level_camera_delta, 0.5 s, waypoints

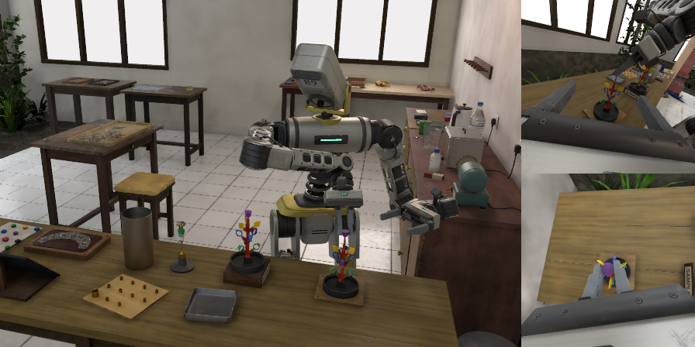R 268 639 1333, 4 82 -57, -100 2 -5, 20. L 433 632 1373, -90 9 -43, -43 0 90, 110. Base. Camera 1649, 1 33 94, 100 -2 0

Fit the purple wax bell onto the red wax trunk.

R500517500500500500496 B500500500
